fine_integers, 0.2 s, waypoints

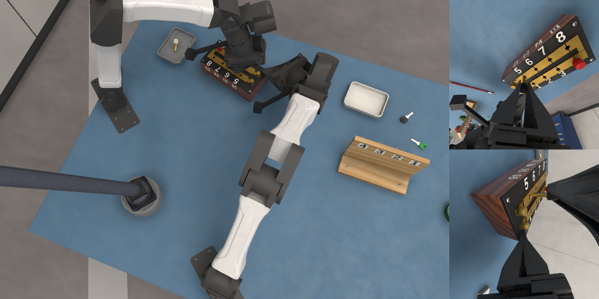R 459 120 64, 3 90 -44, -21 44 87, 0. L 387 154 98, 21 -15 -97, 58 82 0, 13. Camera 95 -338 1060, 14 30 -94, 85 -52 -4
45927,11968,6402,-2545,25444,15807,0,38675,15424,9846,8787,27562,-1115,1336

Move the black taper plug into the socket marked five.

45927,11969,6396,-2545,25445,15806,0,38716,15445,9848,8837,27533,-1094,842
